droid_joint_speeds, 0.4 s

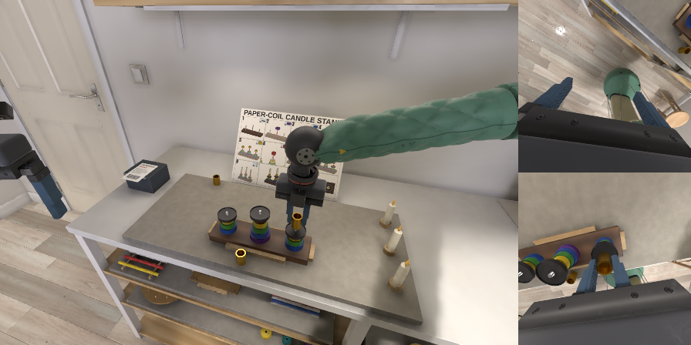R joints 109 43 -113 126 -84 75 -80, 602 -117 141, 0 0 -100, -34 -94 0, 27. L joints 124 81 -98 140 -67 102 -119, 447 364 326, 0 0 -100, 0 -100 0, 110. Torso joints 606. Camera 149 -1 585, 83 -3 -55, -4 -100 0

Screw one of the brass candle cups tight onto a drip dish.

[-0.02, -0.01, -0.01, 0.00, -0.03, -0.01, 0.01, 1.00, 0.00, 0.00, 0.00, 0.00, 0.00, 0.00, 0.00, 0.00, 0.000]
